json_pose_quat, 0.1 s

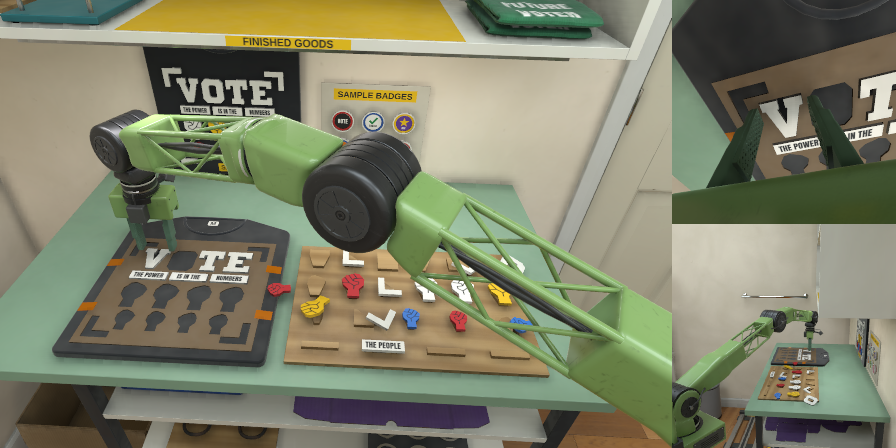R 1176 65 36, 0 0 -100, -86 -50 0, 53. Base. Camera 487 472 648, 42 -67 -61, -84 -54 2
{"arm": {"position": [1.176, 0.065, 0.036], "rotation": [0.000, 0.867, -0.498, -0.001], "gripper": 0.053}, "base": [0.000, 0.000, 0.000]}

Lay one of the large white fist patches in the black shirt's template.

{"arm": {"position": [1.155, 0.056, 0.052], "rotation": [0.000, 0.869, -0.494, 0.000]}}
